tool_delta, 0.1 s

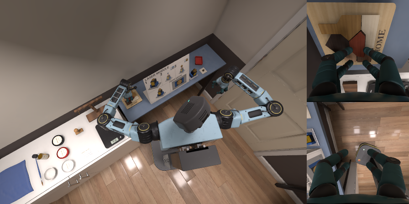R 484 1001 498, 0 100 0, 51 0 -86, 42, tips 19 -29 131, 19 29 131, -19 29 131, -19 -29 131. L -225 1166 485, -7 99 -10, 54 -4 -84, 22, tips 19 19 131, 19 -19 131, -19 -19 131, -19 20 131. Base. Camera 1206, 0 93 36, 100 0 0

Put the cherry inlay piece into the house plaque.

R500500500500500500499t500500500i500501500m500500500r500500500 L496504499507497498505t499503500i500498500m500498500r500501500 B500500500
